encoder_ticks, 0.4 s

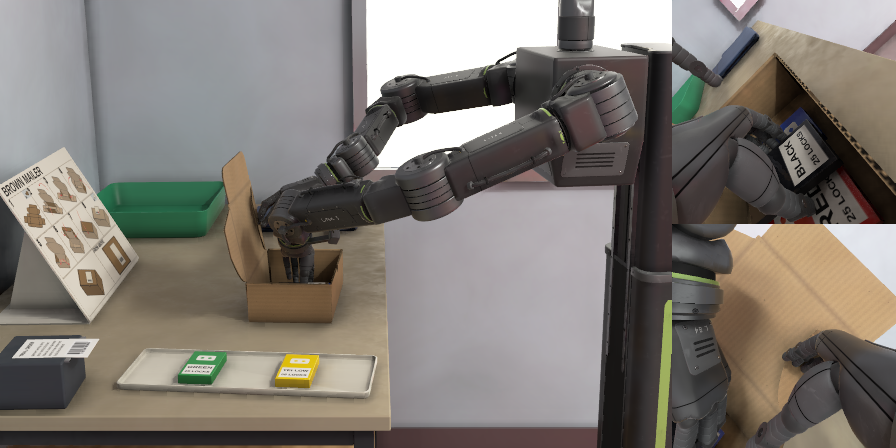R joints 78 42 -101 108 16 -58 88, 590 -119 936, 34 4 -94, 93 11 34, 81, tips 12 -10 103, 18 86 105, 3 89 105, -11 88 103, -24 88 86. L joints 66 6 -85 47 107 -58 -70, 555 -52 829, 0 -1 -100, 13 99 -1, 62, tips 12 -2 104, 18 -76 105, 3 -77 105, -11 -77 102, -24 -78 91. Torso joints 747. Base. Camera 608 1762 1425, -6 -97 -25, -100 7 -2
2938,2530,900,3273,2225,1384,3044,81,12,-10,103,18,86,105,3,89,105,-11,88,103,-24,88,86,2801,2115,1085,2580,3265,1392,1250,62,12,-2,104,18,-76,105,3,-77,105,-11,-77,102,-24,-78,91,747,0,0,2048

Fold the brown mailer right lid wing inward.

2970,2601,909,3419,2279,1328,3008,81,13,-10,103,19,89,104,3,90,105,-10,91,102,-24,87,86,2794,2107,1085,2562,3267,1391,1236,60,12,-5,104,18,-76,105,4,-79,106,-10,-77,102,-23,-78,91,747,0,0,2048
